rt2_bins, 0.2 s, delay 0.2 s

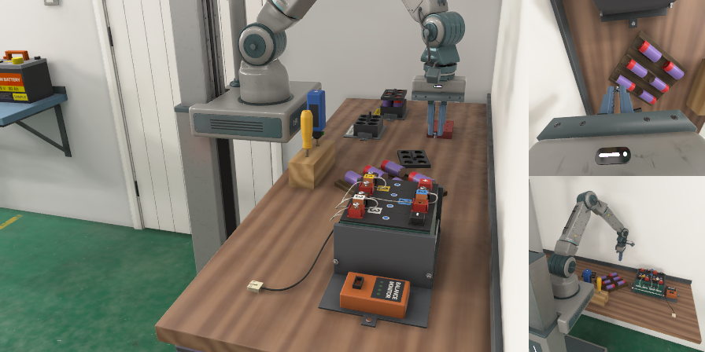R 550 -182 182, 0 0 -100, -100 -1 0, 9. Base. Camera 615 -1373 583, -35 85 -40, 93 36 -6

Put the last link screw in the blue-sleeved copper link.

0 128 89 130 128 128 128 255 128 128 128
